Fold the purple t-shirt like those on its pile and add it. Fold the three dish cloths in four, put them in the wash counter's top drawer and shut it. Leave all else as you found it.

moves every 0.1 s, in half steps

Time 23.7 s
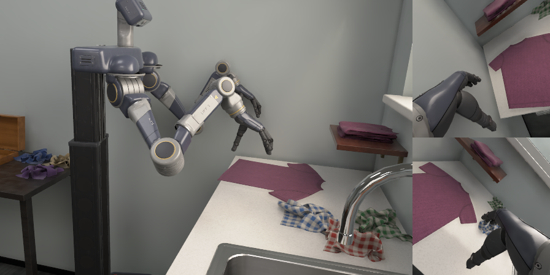C515 R542587554500600500600500498096t515488623i521606624m504606625r487607622l472604602e474583508 L547578662500600500400500502096t515512623i521394624m504394625r487393622l472396602e488594676

R498498501 L498498501
R498494501 L498494501
R498480501e503480501 L498480501e500482500
R497462499e500464500 L498462501e500464500
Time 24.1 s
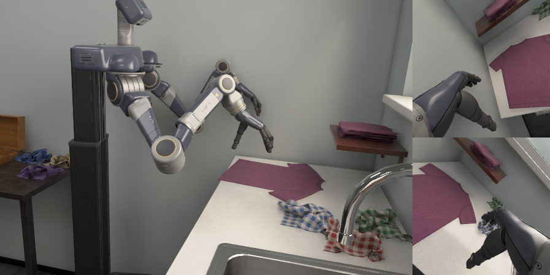C515 R543584554500600500600500498096t515488623i521606624m504606625r487607622l472604602e475581508 L547575662500600500400500502096t515512623i521394624m504394625r487393622l472396602e488592676

R496452500e500456500 L496452500e500454500
R496454500e503456501 L496454500e500456500
R498460501e500460500 L498460501e497462499
R498476501e498472501 L498476501e496474500
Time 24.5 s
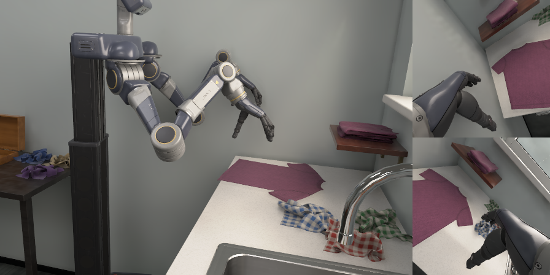C515 R542575554500600500600500498096t515488623i521606624m504606625r487607622l472604602e474572507 L547565662500600500400500502096t515512623i521394624m504394625r487393622l472396602e489582676

R498492501
hold
hold
hold
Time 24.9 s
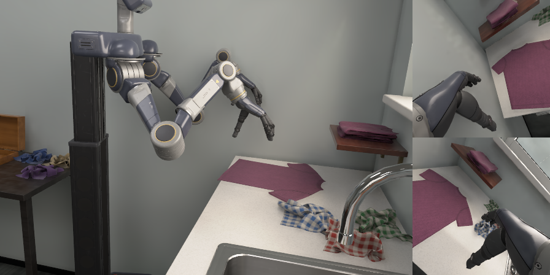C515 R542575554500600500600500498096t515488623i521606624m504606625r487607622l472604602e474570507 L547565662500600500400500502096t515512623i521394624m504394625r487393622l472396602e488581676

R497498499t500503501i500497501m500497500r500497500l500498501 L496502495t500497501i500503501m500503500r500503500l500502501
R499496498499500498500t500511501i500489501m500488500r500488500l500491504 L494508487500504500500t500489501i500511501m500512500r500512500l500509504
R500494496500500496500t500512501i500489501m500488500r500488500 L489520474500506500500t500488501i500511501m500512500r500512500
R498494492500500496500t500512500i500489500m500488500r500489500 L485530461500508500500t500488500i500511500m500512500r500512500
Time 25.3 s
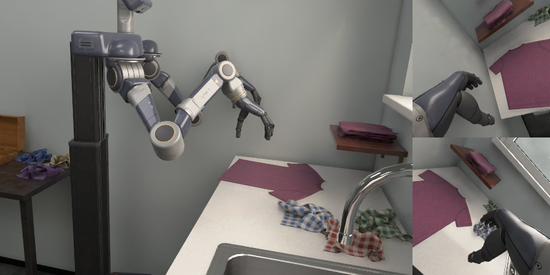C515 R543574553502600500600498498080t515499625i521594626m504595625r488595622l472596606e474570507 L546569657500600500400500505080t515501625i521406626m504405625r488405622l472404606e487583675

R499494489499500494500t500511500i500489500m500488500r500489500l501492503 L481536452500512500500t500489500i500511500m500512500r500511500l501508503
R502492490501500493500t500505500i500497500m500498500r500494500l501494503 L480538445499512498500t500495500i500503500m500502500r500506500l501506503
R502490490501500493500t501519499i500491500m500495499r500495500l500493502 L479542443499512498500t501481499i500509500m500505499r500505500l500507502
R499490489498500492500t500503500i500500499m500499500l500496501 L480542445500512500500t500497500i500501500m500501500l500504501
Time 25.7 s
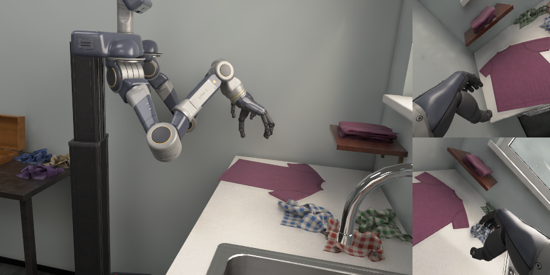C515 R544573551507600500600493498056t515514624i521584626m504587625r488586622l472588609e472571506 L542578645500600500401500514057t516486624i521416626m504413625r488414622l472412609e480590670

R499492489498500492500t501515499i500492500m500493500 L480542445500514500500t500485499i500508500m500507500
R502492490501500493500t499494500i500501500m500498500 L480542445500514500500t499506500i500499499m500502500
R502492490501500493500 L479544443500512500500i500499500
R502492490499500494500m500501500 L479542443500512500500i500497500
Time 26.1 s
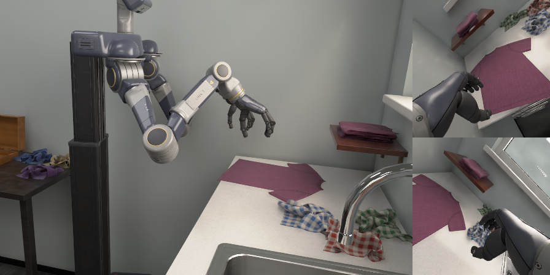C515 R545571548512599500599488498058t515511624i521584626m504584625r488585622l472587609e469573506 L538587633500600501403500523058t515489624i521416625m504416625r488415622l472413609e473595667

R502492490499500494500t500496500 L480542445500512500500
R499490489499500494500 L480542445497512499500
R499490489500500491500 L480542445497512499500
R500492491500500491500 L480542445500512500500
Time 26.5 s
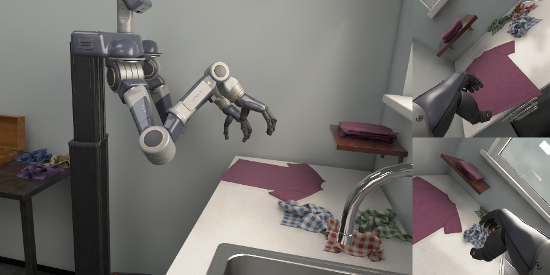C515 R545570546518598500598482498060t515509624i521585625m504584625r488585622l472587609e467574505 L534597620500600500405500532060t515490624i521416626m504416625r488415622l472413609e466599664

R500494491499500494500 L483538451500512500500
R501494493500500496500 L484532459500510500500
R501494497 L489522472500506500500
R500496500499500498500 L492514484499504498500
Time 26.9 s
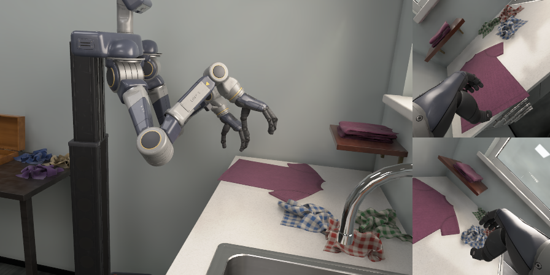C515 R546569544520598500598480498060t515509624i521585625m504584625r488585622l472587609e466574504 L532603612500600500408500538060t515490624i521416626m504416625r488415622l472413609e462600662

hold
hold
hold
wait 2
R495498503 L496498502
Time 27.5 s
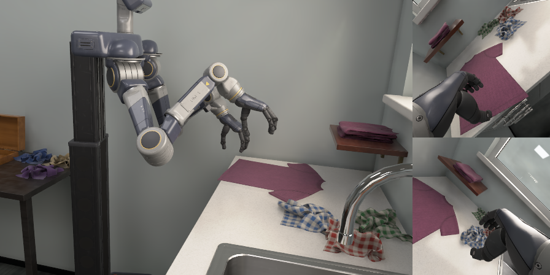C515 R546569544521598499598479498060t515509624i521585625m504584625r488585622l472587609e465574504 L532603612501600500408501539060t515490624i521416626m504416625r488415622l472413609e462601662

hold
hold
L497498504
R499498503
B501499501
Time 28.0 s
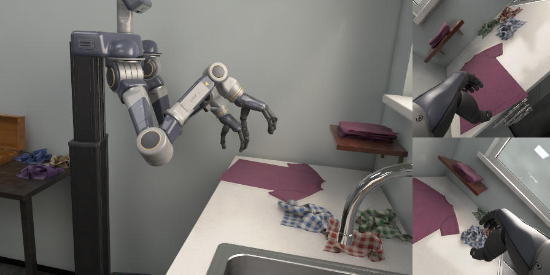C515 R546569544521598499598479498060t515509624i521585625m504584625r488585622l472587609e465574504 L531603612501600500408501539060t515490624i521416626m504416625r488415622l472413609e461601662

B505493510
B512483527
B520472545
B527464556
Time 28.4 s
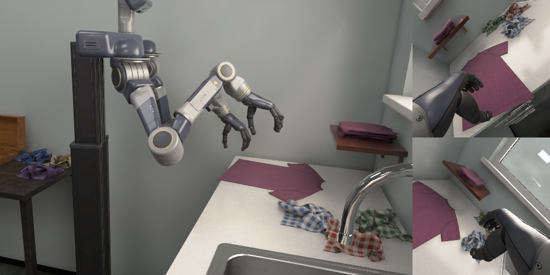C515 R554568549521598501598479506060t515509624i521585625m504584625r488585622l472587609e478574502 L535603615501600500405501532060t515490624i521416626m504416625r488415622l472413609e462601659

R505504491 B530461560
B528464557
B522471548
B514481532
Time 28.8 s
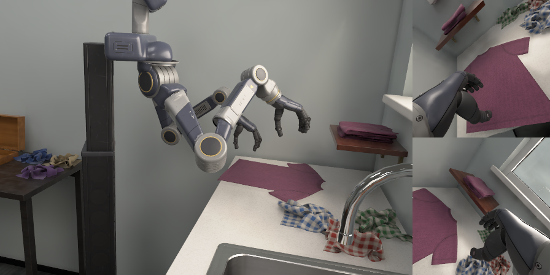C515 R577569556519598505596480522060t515509624i521585625m504584625r488585622l472587609e507574499 L546604618500600501401500515060t515490624i521416626m504416625r488415622l472413609e465601651

B506492514
hold
hold
hold
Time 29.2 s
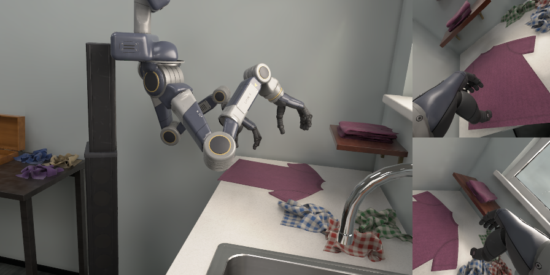C515 R577568559520598505595479524060t515509624i521585625m504584625r488585622l472587609e511574499 L545603621501600500401501513060t515490624i521416626m504416625r488415622l472413609e465601650

hold
hold
hold
hold
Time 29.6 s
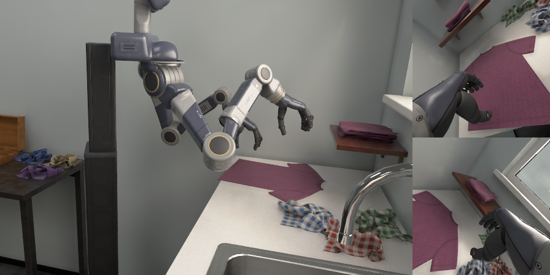C515 R579569558520598505595480524060t515509624i521585625m504584625r488585622l472587609e511574499 L547603620500600500401500513060t515490624i521416626m504416625r488415622l472413609e465601650

hold
hold
R498504501500502500500 L496500497
R499512498501506502500 L496504491500502500500
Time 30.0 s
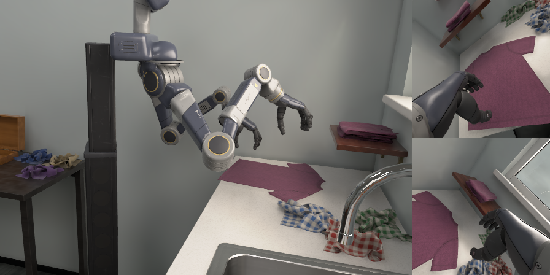C515 R578569559520598505595479524060t515509624i521585625m504584625r488585622l472587609e511575499 L546603620501600500401501513060t515490624i521416626m504416625r488415622l472413609e465601650

R496522497499512503500 L491506482500504500500
R496532495500518504500 L485508474500506500500
R496540495500524504500 L480512468500506500500
R494548496499528507500 L480514463500508500500
